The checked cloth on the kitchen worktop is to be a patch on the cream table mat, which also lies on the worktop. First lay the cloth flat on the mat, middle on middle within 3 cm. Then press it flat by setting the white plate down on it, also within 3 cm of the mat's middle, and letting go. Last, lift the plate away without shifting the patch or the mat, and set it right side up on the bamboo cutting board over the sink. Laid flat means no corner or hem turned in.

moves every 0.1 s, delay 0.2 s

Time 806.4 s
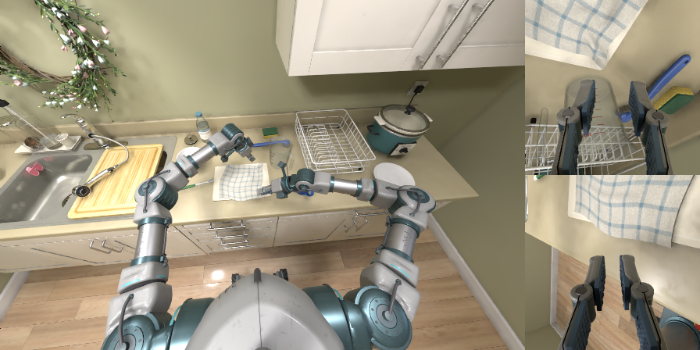C554 R496663350428567519570568524014e608618309 L482656395525591534452481585032e414616317 E495554

R499496499 L499496499
hold
hold
R509496500503499497517 L494498494502503502500
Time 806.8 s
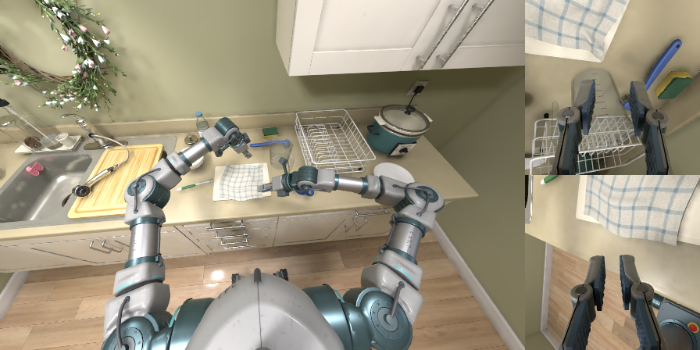C554 R497656349430568523572565526014e609614309 L480649393525590535459477588032e411613317 E495554

R521493502507499494500 L487497490504507504500
R530490504511498491500 L481495486505510506500
R535489505513497489500 L478494483506512507500
R538488505514497488500 L477495481506513508500
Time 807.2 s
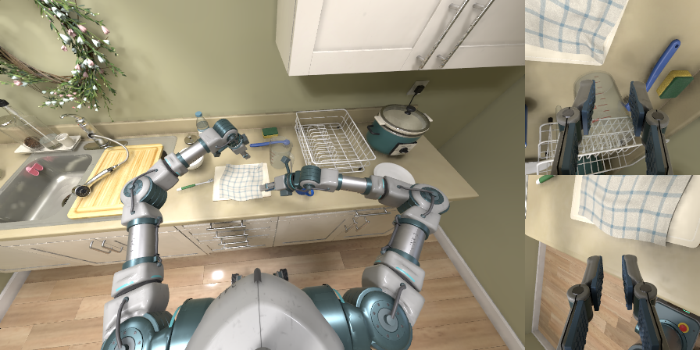C554 R501655349433570525574560530025e612613306 L477649391524590537464473589032e407612315 E495554

R539489505514498488500e518491478 L476495481506514509500e474495486
R539489505514498488500 L475495482506514509500
R539490505514497488500 L475494482506514509500
R539491505514497488500 L476495481506514509500
